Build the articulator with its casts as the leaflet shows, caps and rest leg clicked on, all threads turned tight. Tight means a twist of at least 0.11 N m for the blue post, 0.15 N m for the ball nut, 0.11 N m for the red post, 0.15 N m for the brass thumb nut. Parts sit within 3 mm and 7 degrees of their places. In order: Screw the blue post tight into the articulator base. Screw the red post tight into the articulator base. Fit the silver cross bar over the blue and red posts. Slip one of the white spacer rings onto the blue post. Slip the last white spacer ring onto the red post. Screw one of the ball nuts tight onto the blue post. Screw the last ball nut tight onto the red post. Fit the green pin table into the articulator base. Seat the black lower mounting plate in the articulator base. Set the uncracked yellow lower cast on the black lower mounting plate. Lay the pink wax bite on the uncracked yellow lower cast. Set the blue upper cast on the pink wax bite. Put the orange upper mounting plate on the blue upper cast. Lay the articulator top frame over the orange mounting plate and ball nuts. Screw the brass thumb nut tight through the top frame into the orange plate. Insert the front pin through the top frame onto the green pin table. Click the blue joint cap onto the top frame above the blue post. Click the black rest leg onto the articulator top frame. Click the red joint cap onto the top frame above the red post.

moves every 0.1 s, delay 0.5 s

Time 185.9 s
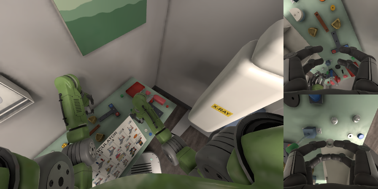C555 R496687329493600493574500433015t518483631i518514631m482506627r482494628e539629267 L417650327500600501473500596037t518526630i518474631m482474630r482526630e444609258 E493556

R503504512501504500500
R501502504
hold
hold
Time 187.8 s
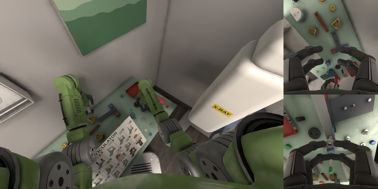C556 R502687353489599496555503416015t518483631i518514631m482506627r482494628e537625282 L417650327500600500473500596037t518526630i518474631m482474630r482526630e444609257 E493556

R500505499
R500506499
R501505499
R501505499
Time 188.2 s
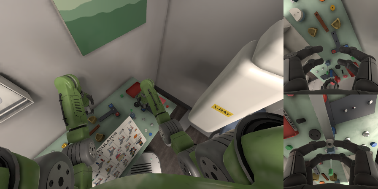C556 R504689353488599497555504416015t518483631i518514631m482506627r482494628e537626282 L417650327500600501473500596037t518526630i518474631m482474630r482526630e444609257 E493556

hold
hold
hold
R501501499500500500500t500505497i500492496
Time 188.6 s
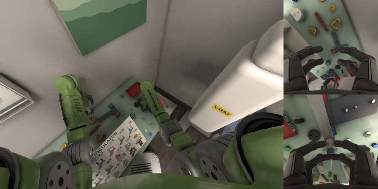C556 R503691353488599497555504416015t518483631i518514631m482506627r482494628e537627282 L417650327500600501473500596037t518526630i518474631m482474630r482526630e444609257 E493556

Rt500502499i500497499m500499500r500501500
Rt500499500i500500501m500501500r500499500
R501500499t500499500i500501500
R501495499t500498500i500502500m500502500r500498500
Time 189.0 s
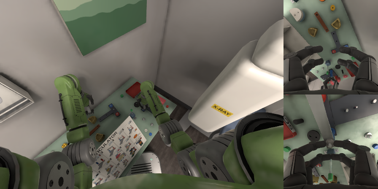C556 R504692353488599498555505416015t518483631i518514631m482506627r482494628e537627282 L417650327500600501473500596037t518526630i518474631m482474630r482526630e444609257 E493556

R501489498500501500500t500498500i500502500m500503500r500497500
R501482494500505500500t500495500i500505500m500507501r500493501
R502479489500512499500t500492501i500510500m500515502r500485502
R503483482500523498500t500495500i500508500m500514502
R504489478500532498500t500499500r500490502
R505493475501537499500m500505501r500495501
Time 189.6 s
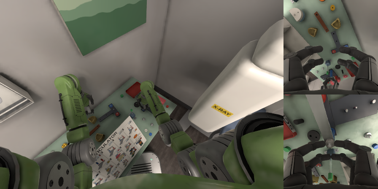C556 R504690353488599498554504416020t518480631i518516631m482508628r482491628e537626282 L417650327500600500473500596037t518526630i518474631m482474630r482526630e444609257 E493556

R505494475501538499500
R505495475501538500500
R504495476501538500500e509502474
R505495476501538501500e510502474
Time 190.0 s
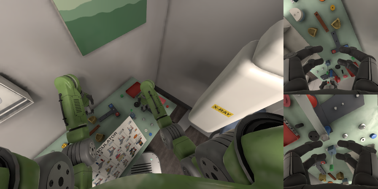C556 R505683347490599501527504404035t518474631i518525631m482523630r482478630e539626274 L417650327500600500473500596037t518526630i518474631m482474630r482526630e444609257 E493556

R505494476502538502500e511501475
R505494475502538503500
R505495474503538503500
R505495475503538503500
